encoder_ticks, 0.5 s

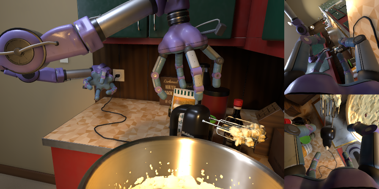R joints 82 15 36 46 -134 -122, 803 -487 291, 17 -15 -97, -89 41 -22, 136, tips 0 -78 178, 78 0 179, 0 77 179, -77 0 179. L joints 59 0 32 139 -146 -17, 677 19 179, -36 -92 -17, -23 26 -94, 66, tips 0 43 179, 43 0 179, 0 -43 179, -42 0 179. Camera 417 -916 433, 45 85 -28, 88 -47 1
2976,2221,2453,2570,521,665,136,0,-78,178,78,0,179,0,77,179,-77,0,179,2717,2053,2412,3624,387,1859,66,0,43,179,43,0,179,0,-43,179,-42,0,179

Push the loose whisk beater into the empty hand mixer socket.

done
